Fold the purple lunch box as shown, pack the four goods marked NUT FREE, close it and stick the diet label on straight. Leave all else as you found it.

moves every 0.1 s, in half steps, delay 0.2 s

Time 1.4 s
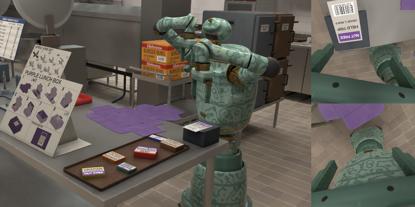C516 R544578741500600500461500592110e507536802 L551600635500600500461500592110e621561631

hold
R502496502 L502494502
R502484502e506484504 L502484502e500490500
R504470502e511468507 L502470500e502478500
R504460502e515456509 L504460502500500502500e502466502
R504452502500500502500e517452509 L504452502e502460504
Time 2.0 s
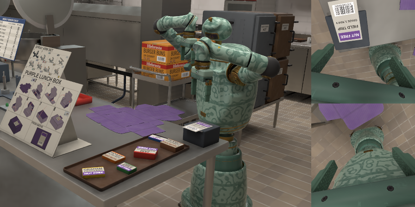C516 R544576741500600500461500592110e507534802 L551597635501600500461500592110e621560631

R502450500e517452509 L502450500e500456504
R500454500e515454507 L500452500e500456504
R500458500e511458509 L500456500e500458504
R500460500e511460507 L500460502e500460504
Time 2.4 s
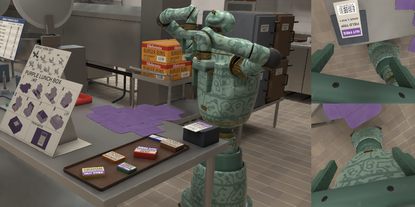C516 R545565741499600500461500592110e511524804 L551587635500600500461500592110e621552632

R500464500e509462507 L500462502e500462504
R500464502e507462507 L500462500e500462504
R502458502e509458507 L500460500e500458504
R502458500e510458505 L500460502e500458504
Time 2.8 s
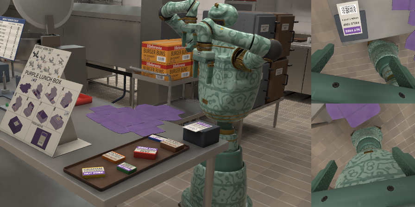C516 R545557741499600500461500592110e514515806 L551578635500600500461500592110e621542633

R500458500e510458505 L502458502e500458504
R498462500e508460505 L500460500e500462504
R498460500e507458507 L500460498e498460504
R500464500500500498500e506460504 L500464500e498462502
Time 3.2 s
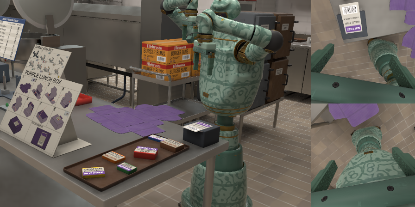C516 R545547741499600500461500592110e516505807 L551569635500600500461500592110e621533634

R500472500e502466504 L500474502e498468502
R500486500e500482502 L500488500
L500498500500500498500
hold
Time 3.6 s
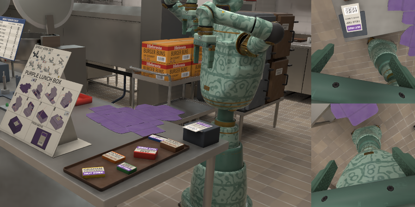C516 R544541741500600500461500592110e517497808 L551562635500600500461500592110e621525634

R500498500
hold
R502498502
L500498500 B501499503
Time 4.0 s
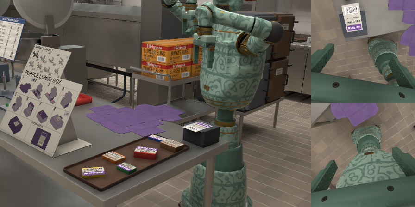C516 R544541741500600500461500592110e517496807 L551562635501600500461500592110e621524634

B503496512
B505491523
B507487534
B510484545
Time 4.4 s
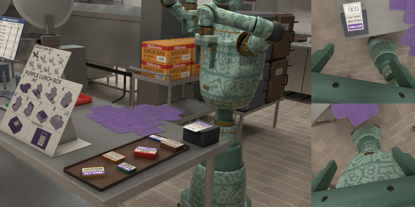C516 R544541740500600500459500591110e515496807 L553562634501600500459500591110e622524635

B513480555
B515478561
B516476567
B517474573
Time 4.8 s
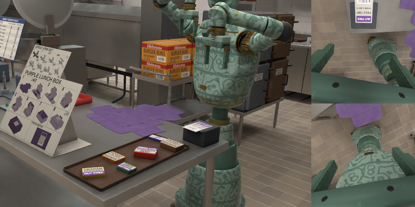C516 R541541736500600500446500584110e504496798 L566562633501600500446500584110e633524642

B518473576
B519473576
B518474574
B517474573
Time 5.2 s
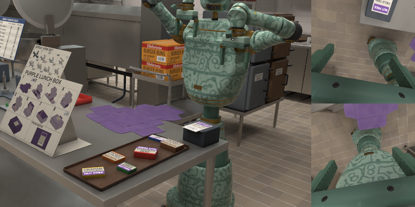C516 R539541729500600500428500570110e489496781 L586562634501600500428500570110e649524658

B516476567
B515478560
B512481552
B510485543
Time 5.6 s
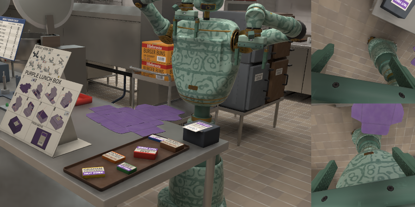C516 R538541721500600500415500553110e478496762 L604562639500600501415500553110e661524676

B508488533
B505492521
B502496510
hold
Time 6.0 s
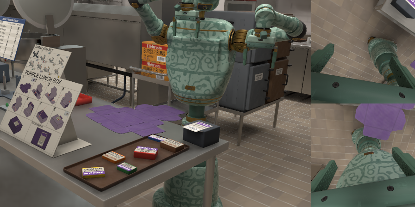C516 R538541717500600500409500542110e473496748 L614562643500600501409500542110e666524688

hold
hold
hold
hold
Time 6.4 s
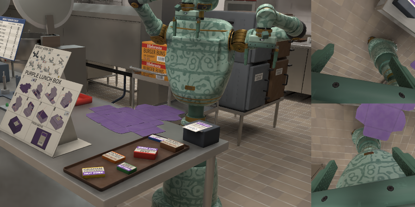C516 R538541716500600500409500541110e472496746 L615562643500600501409500541110e666524690

hold
R504502498500500496500
R508506495503500492500
R511510493505500486500e492510495
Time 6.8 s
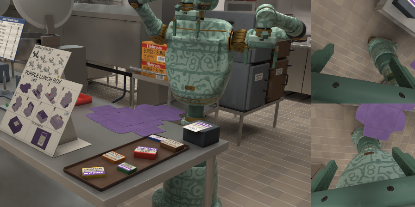C516 R538541716500600500409500541110e472496747 L614562643501600501409500541110e666524690

R515512489505502482500e488512497
R519514485506504476500e485520493
R523516484508504471500e481528490
R528516480509506467500e479534488
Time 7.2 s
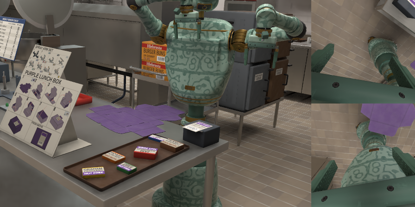C516 R541543714512599504410509542110e471499745 L614562643501600501409500541110e666524690

R532514474511510463500e477538486
R537512469513514457500e475542488
R537512463514520453500e473546490
R536508455514526449500e471554490
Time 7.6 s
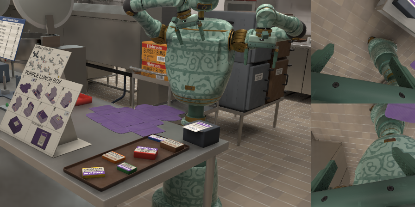C516 R548547709538592510418529549110e466506743 L614562643501600501409500541110e666524690

R533504444516532445500e469560491
R525502434519538443500e470562494
R515502419523546442500e470562498
R500506404525554442500e470570500
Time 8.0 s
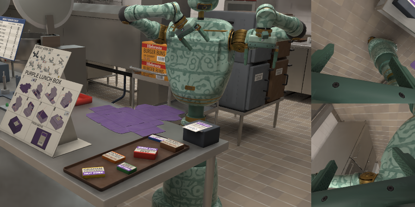C516 R555549698572569508446549569110e461517740 L614562643500600501409500541110e666524690

R479516392527560444500e470576504
R455532380531568444500e471578508
R430554372534576449500e471576516
R406578374538580455500e474576518
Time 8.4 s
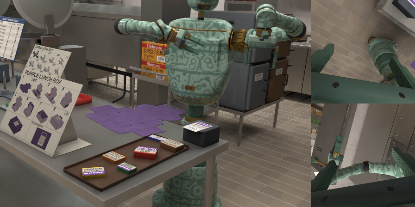C516 R553551675593533482502544590110e455532740 L615562643500600501409500541110e666524690

R383602382537584461500e478576520
R374610398532584471500e484566519
R383594414523578484500e495548510
R413558433512562505500e506524496
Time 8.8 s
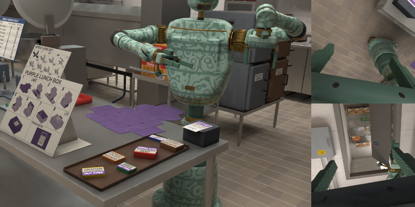C516 R531570649575516436564509576110e450548743 L614562643500600501409500541110e666524690

R444526445504548520500e515506485
R461524461507538533500e522498478
R458542473517532543500e524500478
R449570490530528549500e524510480
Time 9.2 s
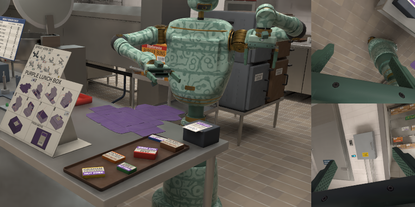C516 R514582635540525412590509543110e451554743 L614562643501600501409500541110e666524690

R445592512540524547500e521518484
R449600530546516546500e521522486
R456594545551508542500e521522488
R467588556555500537500e521522488
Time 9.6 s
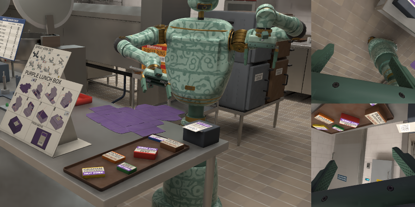C516 R503599634509555417590532531110e455557739 L614562643501600501409500541110e666524690

R473576562556494531500e519520489
R475564564554494522500e519522491
R471548560549498512500e514522495
R469540556546502504500e510520501
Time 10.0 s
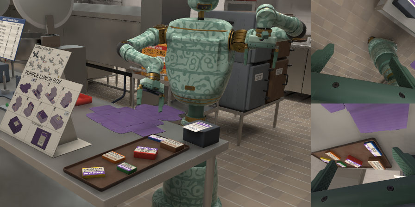C516 R495617647492584446580538547110e459562737 L614562643501600501409500541110e666524690

R466532551541508495500e508522501
R462524545535514491500e506522504
R463520541531518488500e504522504
R467516535527518488500e504518504
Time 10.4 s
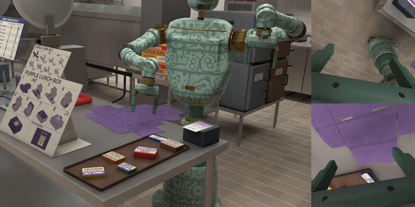C516 R488626659491597476582521554110e461567737 L614562643501600501409500541110e666524690

R471514532521516490500e502516504
R480510526517512491500e500512506
R486508519513508493500e502508502
R491504511506504496500e502506500
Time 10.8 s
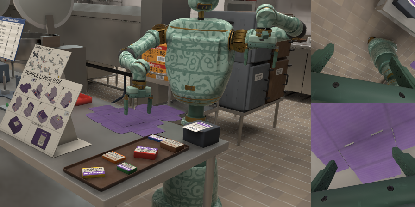C516 R481630666498600495589504545110e461571738 L614562643501600501409500541110e666524690

Re500502502
R500500502
hold
hold
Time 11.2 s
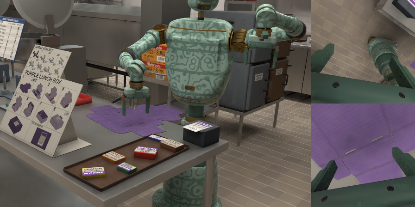C516 R479631668500600500590500543110e461573739 L614562643501600501409500541110e666524690

R500522502
R500546504
R502554504
R502548504
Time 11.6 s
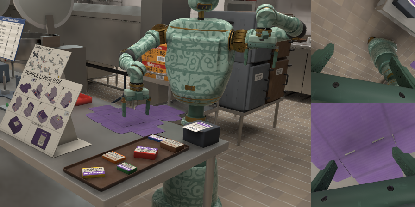C516 R479634669500600500590500543110e462573739 L614562643501600501409500541110e666524690

R502534502
R500516500
R500510502
R500508502
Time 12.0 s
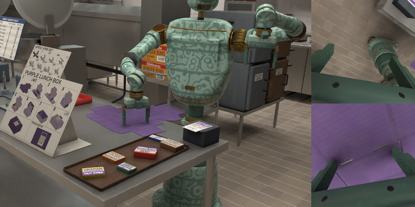C516 R480643669500600500590500543110e465578739 L614562643501600501409500541110e666524690

R500506500
R498506502500502500500
R490506501500508500500
R480506500500518500500
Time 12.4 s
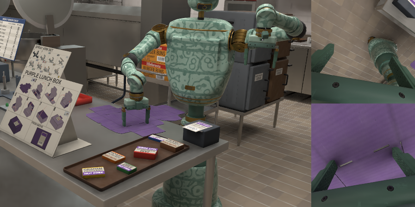C516 R480644669500600500590500543110e465579739 L615562644500600501409500541110e666524690

R462506503500530500500
R445506506500538500500
R435506513500544500500
R426506518500550500500
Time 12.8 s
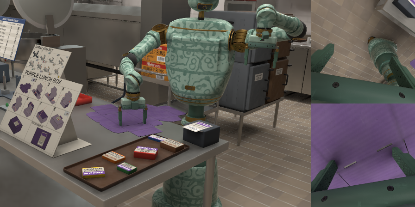C516 R474644669500600500596500528110e464578740 L615562643500600501409500541110e666524690

R426506524502550500500
R427506528502550500500
R435506529500544500500
R446506526500536500500
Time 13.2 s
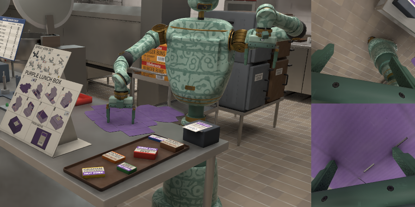C516 R459644673500600500600500492110e458578744 L615562644500600501409500541110e666524690

R502500498500502500500
hold
R500500500
hold
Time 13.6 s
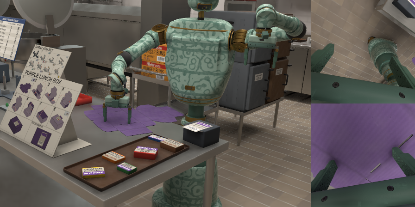C516 R456644674500600500599500485110e456577746 L615562643500600501409500541110e666524690

hold
R502492500 L472516526500512504500
R502482502 L442532551500524506500
R503470508 L429540564497528508500
R507464517500500500478 L420544572497532510493
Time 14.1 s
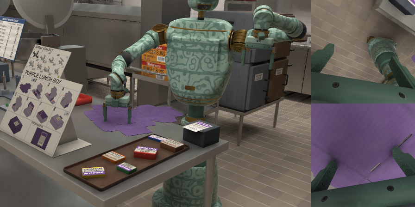C516 R456643674500600500599500485110e456577746 L610565647499600500411499546110e667525690

R508476523500512500500 L416546577499534512500
R512490525500526498462 L409548581499536512484
R514498527500532498500 L405554585499538512500
R516498531500536500480 L401556588499540512483
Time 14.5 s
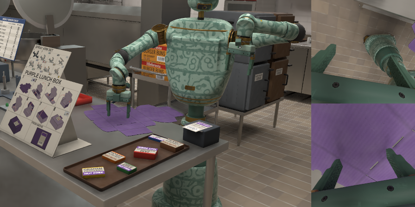C516 R458638678499600500598500478074e452576749 L593575663492600500425494566090e665528688

R517498534502540500500 L398556592499542514500
R517496535502542498480 L396556594499542514483
R517496537500544498500 L394558596499542514500
R519496540500546500482 L390560599499544516483e387526455
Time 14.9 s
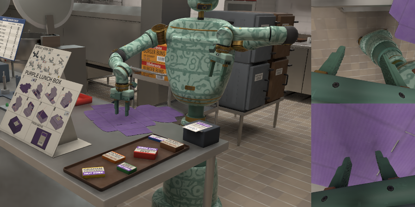C516 R461637685500600500587500451034e448576755 L571587682485599502449491586056e654530679

R519498540502544500500 L392558598499544516500e378536464
R519498540502546498491 L392560600499544516483
R519498540500546498500 L392558598499544516500
R519498540500544500500 L394558598499544516482
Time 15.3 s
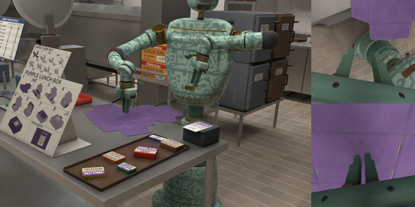C516 R465637693500600500565500424000e443575762 L547601703477597507481489598022e628536670

R519500538502542500500 L394558598497542516500
R517504534502538498500 L396558596497540514500
R514514529500524498500 L398558594499542514500
R510520521 L405554589499540514500
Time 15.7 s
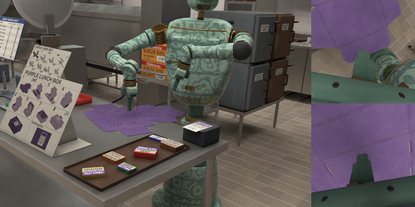C516 R470637702500600500537500407000e440574767 L524614724471595514515490598000e599549670

R507524511 L407556587499538514500
R502526502 L411554581497536514500
R500520500 L418552578497534514500
R500512502 L424548572499532512500
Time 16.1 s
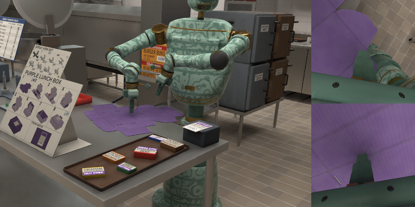C516 R471641705500600500530500405000e440576770 L503627743469592522544493590000e576563682

R500506500 L428544568499530512500
R500506500 L439542557497526510500
L465552531498514506500
R502504502 L492558503500504504500
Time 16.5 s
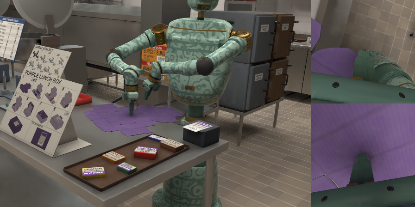C516 R471644705500600500531500405000e440578770 L486637759468590529564498576000e562574698

R502506500 L509542483498500500500
L520522478496500498500
L532508478494500496500
L546502478493500491500
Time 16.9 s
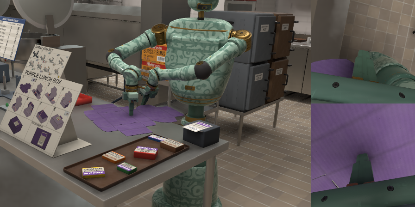C516 R471644705500600499530499405000e440578770 L485647759469590529568500574000e560580704

L567502469491500489500
L582502458487500485500
L589502445485500483500
L588502431484500481500
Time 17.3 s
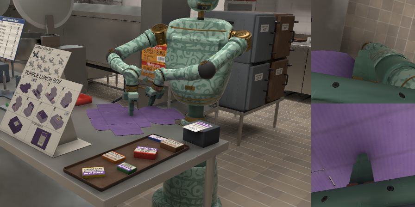C516 R471644705500600499530499405000e440578770 L497648753474594523568500574000e565578698

L581502420484500481500
L573500410484500479500
L564500403484500479500
R500506502 L553502396484500481500
